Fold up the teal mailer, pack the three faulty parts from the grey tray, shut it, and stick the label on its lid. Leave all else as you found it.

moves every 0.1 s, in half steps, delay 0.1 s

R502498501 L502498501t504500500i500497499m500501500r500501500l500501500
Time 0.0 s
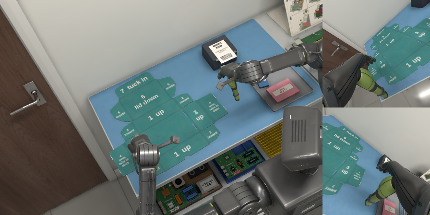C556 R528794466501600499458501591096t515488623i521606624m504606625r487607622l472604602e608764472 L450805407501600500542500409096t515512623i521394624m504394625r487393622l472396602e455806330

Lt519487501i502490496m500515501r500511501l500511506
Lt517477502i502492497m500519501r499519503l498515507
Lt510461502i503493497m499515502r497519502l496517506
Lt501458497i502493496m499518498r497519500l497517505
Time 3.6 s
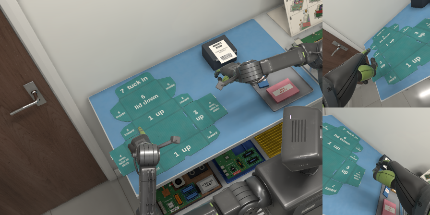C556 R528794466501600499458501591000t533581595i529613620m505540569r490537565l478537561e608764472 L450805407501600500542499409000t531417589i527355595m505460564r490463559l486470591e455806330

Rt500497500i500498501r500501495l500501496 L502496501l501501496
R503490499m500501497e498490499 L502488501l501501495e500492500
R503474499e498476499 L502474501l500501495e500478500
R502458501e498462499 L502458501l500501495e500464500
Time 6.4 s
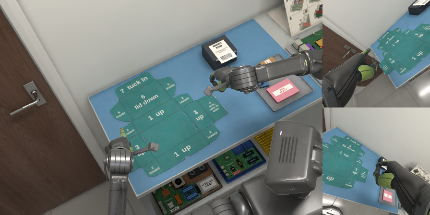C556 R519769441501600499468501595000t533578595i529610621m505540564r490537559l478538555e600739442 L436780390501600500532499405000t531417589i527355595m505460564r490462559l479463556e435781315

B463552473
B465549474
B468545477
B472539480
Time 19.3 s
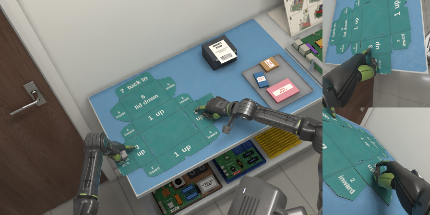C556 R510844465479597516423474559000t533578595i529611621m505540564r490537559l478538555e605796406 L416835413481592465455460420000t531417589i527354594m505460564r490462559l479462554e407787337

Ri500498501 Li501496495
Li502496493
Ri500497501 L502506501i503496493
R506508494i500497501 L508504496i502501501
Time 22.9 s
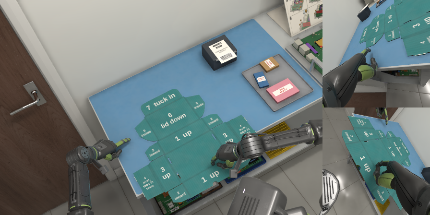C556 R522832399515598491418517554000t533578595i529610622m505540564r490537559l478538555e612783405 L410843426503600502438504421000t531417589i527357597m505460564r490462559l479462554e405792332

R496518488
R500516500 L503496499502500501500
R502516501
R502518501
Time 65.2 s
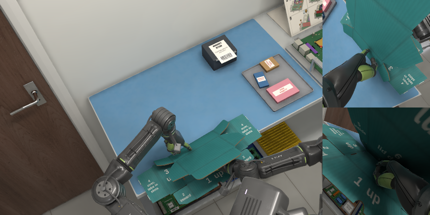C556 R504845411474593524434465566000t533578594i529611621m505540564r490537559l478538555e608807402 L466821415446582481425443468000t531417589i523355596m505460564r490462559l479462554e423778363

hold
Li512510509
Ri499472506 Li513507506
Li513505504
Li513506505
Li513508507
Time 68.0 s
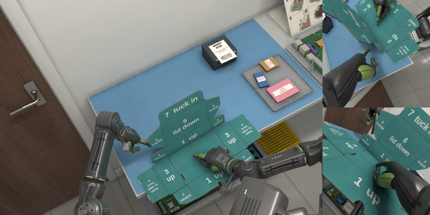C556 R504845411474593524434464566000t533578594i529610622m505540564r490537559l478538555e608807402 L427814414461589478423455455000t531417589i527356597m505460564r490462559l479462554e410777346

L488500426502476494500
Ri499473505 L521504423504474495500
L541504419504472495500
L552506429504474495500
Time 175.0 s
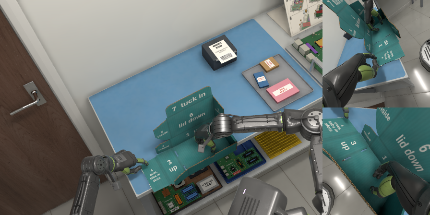C556 R504836426516598485429522567029t514524624i523567625m506569625r490540566l478539559e590775409 L431832404500600500421500438000t533422595i528390621m506460564r490463559l478463555e401786317

Ri501509502
Ri501510502m500503502
Lt499496494i494498500
Ri501511502 Li496483491
Li498483491
Ri501511502 Li501486491
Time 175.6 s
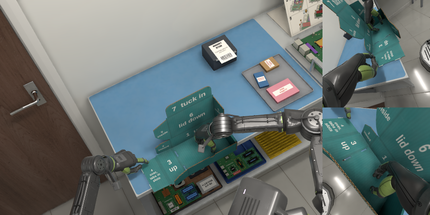C556 R504836426516598486429522567029t514524624i523567625m506570625r490540566l478539559e590775409 L431832404500600501421500438000t532419590i524380617m506460564r490463559l478463555e401786317

Ri502512502 Li501488490
Li501489491
Ri502513502 Li501488489
Li501492491
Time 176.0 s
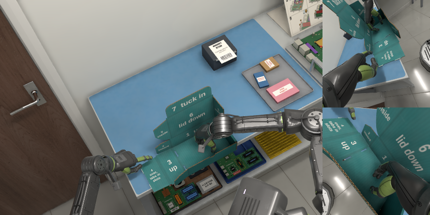C556 R504836426516598486429522567030t514524624i523568625m507570625r490540566l478539559e590775409 L431832404500600501421500438000t532418589i526363604m506460564r490463559l478463555e401786317

Ri502514502
hold
L502498501
Ri502515501
hold
Rm500502501
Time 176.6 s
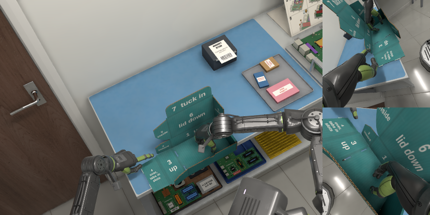C556 R504836426516598486429522567030t514524624i524569625m507570625r490540566l478539559e590775409 L431832404500600501421500438000t532418589i527357597m506460564r490463559l478463555e401786317

Ri502515502
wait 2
L491524526500494500500
L487546548500490500500
L513542553500492500500
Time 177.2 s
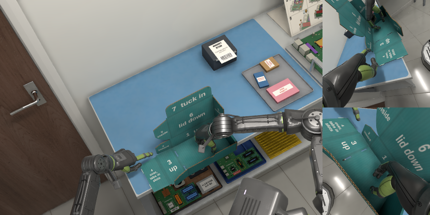C556 R505836426516598486429522567031t514524624i524570625m507571626r490540566l478539559e590775409 L430835408500600501423500436000t532418589i527357597m506460564r490463559l478463555e402787318

Rm499501500 L539524546e509508541
L536510525
L516500503
L512496477
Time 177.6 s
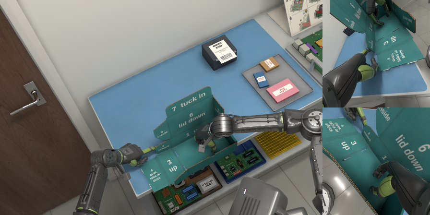C556 R504836426516598485429522567031t514524624i524569625m506571625r490540566l478539559e591775409 L436840415500600501425500434000t532418589i527357597m506460564r490463559l478463555e404789327

L523494457499500502500
Ri502516501m501500500 L537492454497498503500
L549490462495494502500i501499500
L555490475494488504500i502500501
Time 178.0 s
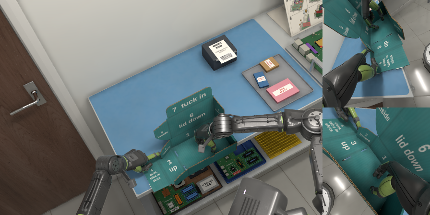C556 R504836426516598485429522567031t514524624i524569625m506571625r490540566l478539559e591775409 L441839407498600499426498433000t532418589i526357597m506460564r490463559l478463555e402788321

L558490485494486504500i503500500
Ri502516502 L561492494494484504500i504500499
L563494503494484504500i504499497
Rm500500501 L560492517494482504500i503498496
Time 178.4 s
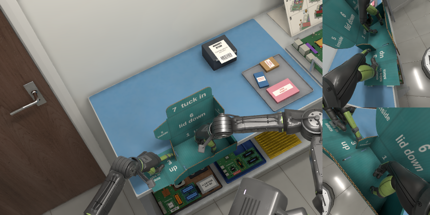C556 R504836426516598485429522567031t514524624i524570625m506571625r490540566l478539559e591775409 L452838404495600496433494426000t532418589i527358598m506460564r490463559l478463555e402787322

L553492529492480506500i502497496
L543496541492478504500i499496496e521500567
Rm500499500 L533498545495478502500i496499500e520498558
L518498532499486502500i493502504e515500537
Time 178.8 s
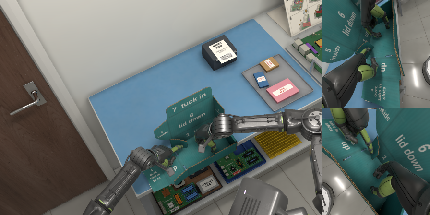C556 R505836426516598485429522567031t514524624i524570625m506570626r490540566l478539559e590775409 L463837409493599489446487417000t532418589i530356595m506460564r490463559l478463555e406788334

L504500508i492504505e501498504
L486500480503506497500i492503503
Ri503516502 L471502462506514496500i494501501
L458504462508520496500i500498497
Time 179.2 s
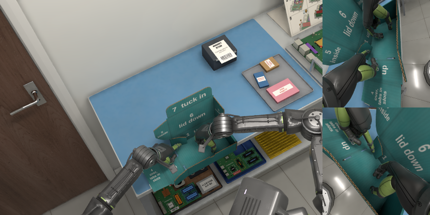C556 R504836426516598485429522567031t514524624i524570625m506570625r490540566l478539559e590775409 L464837410494599490447488416000t532418589i521359600m506460564r490463559l478463555e406787336

L450504474508522496500i507495494
L445506487506522494500i507497496
L445506489506520494500i504499499
L455498465501514498500
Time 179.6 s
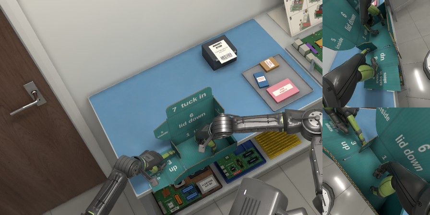C556 R505836426516598485429522568031t514524624i524570625m506570625r490540566l478539559e591775409 L453838405497600497434495425000t532418589i527355595m506460564r490463559l478463555e403787324

Ri502516502 L470488434496508505500
L481490417496504505500
L486496412497502501500
L494498415497502501500
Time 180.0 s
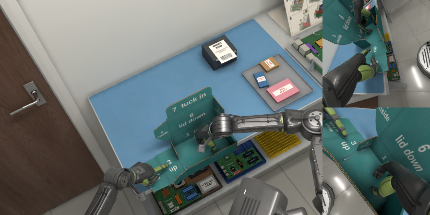C556 R504836426516598485429522567030t514524624i524569626m506570625r490540566l478539559e591775409 L446837393495600496430494429000t532418589i527356596m506460564r490463559l478463555e401784309

L506498417497502501500
L525498422497502503500
L542500434494500504500
L559502483495500502500
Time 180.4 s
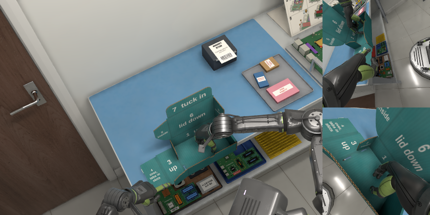C556 R505836426516598486429522568031t514524624i524570626m506570625r490540566l478539559e591775409 L448837372493600495429491430000t532418589i527356596m506460564r490463559l478463555e402779292

L565506525
L544504530
L513500517
L485498524500502500500
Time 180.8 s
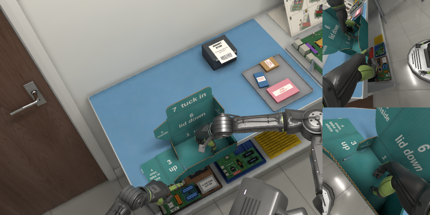C556 R504836426516598485429521567030t514524624i524569626m506570625r490540566l478539559e591775409 L459837374492599493429490430000t532418589i527356596m506460564r490463559l478463555e401782299

L471498541500506500500
Ri503516501 L471496553500508500500
L479496558500508500500i499501501
L493498561500508500500i498501501e499506557
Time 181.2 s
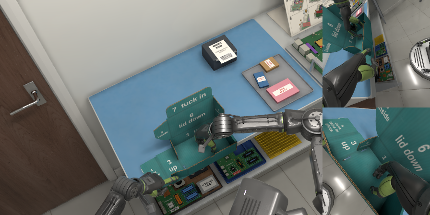C556 R505836426516598486429521568031t514524624i524570626m506570625r490540566l478539559e591775409 L453837383492599493426490434000t532418589i529356597m506460564r490463559l478463555e401783305

L508498562500508500500i496501500e503504565
Ri502516501 L522496559502510501500i494499499e506510566
L533498550500510500500i494497496e510518563
Ri502516501 L544500537500512500500i497496495e513516560
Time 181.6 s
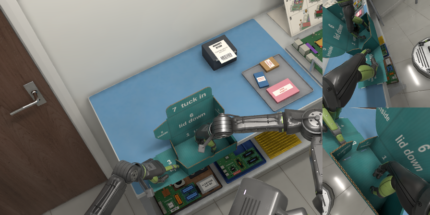C556 R504836426516598486429522568030t514524624i524570626m506570625r490540566l478539559e591775409 L456837395492599494421490440000t532418589i524358598m506460564r490463559l478463555e402785318

L553502523500514500500i501496495e512508551
L557500507502516501500i506496495
L554498496502518501500i510499499
L536500494500514500500i512502502
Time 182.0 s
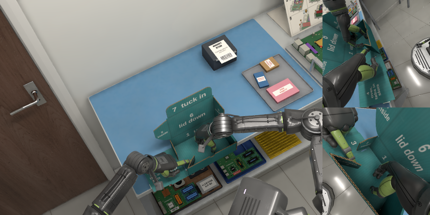C556 R504836426516598485429522567030t514524624i524570625m506570625r490540566l478539559e590775409 L467837399491599495415490449000t532418589i525354594m506460564r490463559l478463555e404788330

L510500497500504500500i510505506
Ri503516501 L480500502500492500500i505506507
L460500501500486500500i500507508
L452498492500484500500i491504504
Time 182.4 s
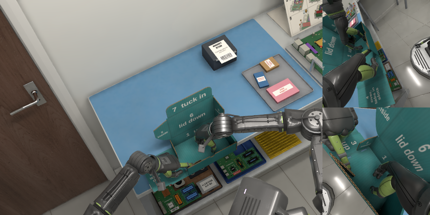C556 R505836426516598485429522567031t514524624i524570625m506569625r490540566l478539559e590775409 L467837399491599495415490449000t532418589i535359600m506460564r490463559l478463555e405788331

Ri502516502m500501500 L454496480500486500500i487497496
L459498471500486500500i493496495
L464500464500486500500i500496496
L467502456503484497500i503498498
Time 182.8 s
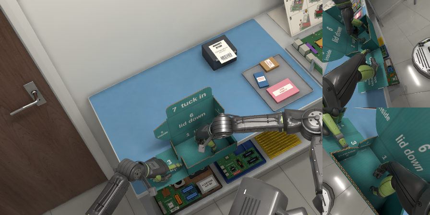C556 R505836426516598485429522567031t514524624i524570625m506570625r490540566l478539559e590775409 L458837395492600495420490440000t532418589i523359599m506460564r490463559l478463555e402787321

L469504449506482494500i503499499
L469506443510480491500
L469506443510480491500
L471506443510478491500
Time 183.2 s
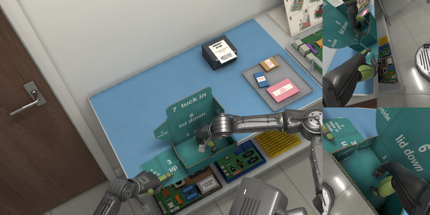C556 R505836426516598485429522567031t514524624i524570625m506570625r490540566l478539559e590775409 L450838383498600499430498428000t532418589i527357597m506460564r490463559l478463555e401782302

L474506448510480491500
L483504469506488496500
hold
L501500503
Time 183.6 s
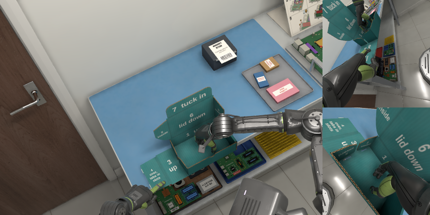C556 R505836425516598486430522568031t514524624i524571625m506570625r490540566l478539559e591775409 L445839374503600505439506421000t532418589i527357597m506460564r490463559l478463555e405775284

L501500504498500499500
Ri502515502
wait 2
Ri503515502
hold
L501500503
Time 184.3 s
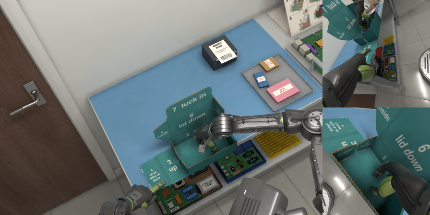C556 R505836426516598486429522568031t514524624i524570626m506570625r490540566l478539559e591775409 L445839374503600505439506421000t532418589i527357597m506460564r490463559l478463555e405775284

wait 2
L502510477503492491500e512490466
L502522452506482483500e526480433
L503528442507478479500
Ri502516501 L508532448507480479500
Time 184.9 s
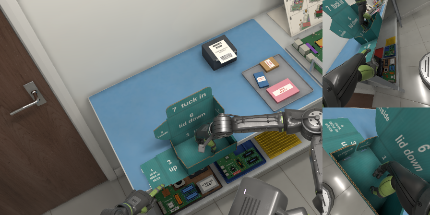C556 R504836426516598486429521568031t514524624i524569626m506570625r490540566l478539559e591775409 L445842369509599507445511417000t532418589i527357597m506460564r490463559l478463555e407773277

L509548467510482478500
L512564485510484478500
L514566503509484480500
L518558515510482484500
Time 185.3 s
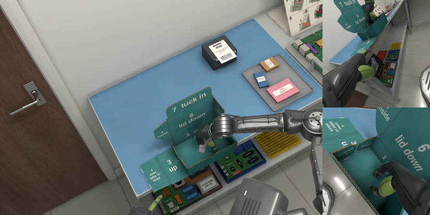C556 R505836425516598486430521568031t514524624i524571626m506570625r490540566l478539559e591775409 L448850361523596515459524412000t532418589i527357597m506460564r490463559l478463555e411775269

L510536525505488491500
L498514531501496496500
R504518499 L492504533501500498500
Ri502514501 L491498533503500499500
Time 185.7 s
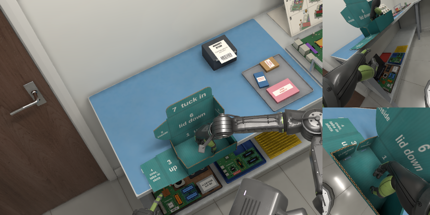C556 R505836426516598486429521568031t514524624i524570625m506570625r490540566l478539559e591775409 L450860366530592523470532410000t532418589i527357597m506460564r490463559l478463555e410784272

L492476523502502501500
L493450513499506504500
Ri503514502 L493438513498514506500
L491438520500522506500
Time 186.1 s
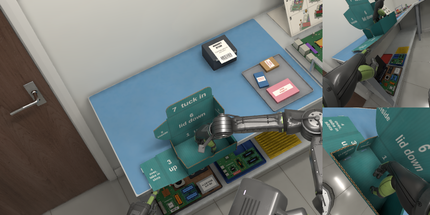C556 R504836426516598486429522568031t514524624i524570625m506570625r490540566l478539559e591775409 L448855371530592524468533411000t532418589i527357597m506460564r490463559l478463555e408782275

L492440529501526509500
L494442534503528510500i499499499
L501446539504528508500i499498498
Ri502514502 L508452543506528508500i499497496
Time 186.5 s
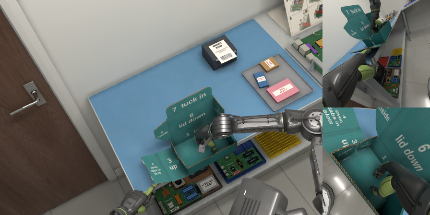C556 R505836426516598486430521568031t514524624i524570625m506570625r490540566l478539559e591775409 L446844375528594519453531418000t532418589i527357598m506460564r490463559l478463555e407780278

L514454545506526506500i500496496
L518456546506526506500i501497496
L524464551506526506500i502497497
L530474553507526505500i503499499
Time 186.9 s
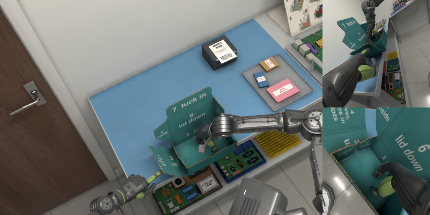C556 R504836426516598486430521568031t514524624i524570626m506570625r490540566l478539559e591775409 L448832385526595517433531433000t532418589i526355595m506460564r490463559l478463555e403781289

L533478552505524504500i502501501
L531478549505522504500i500501501
L522486533505514504500i498499499
Li496500499
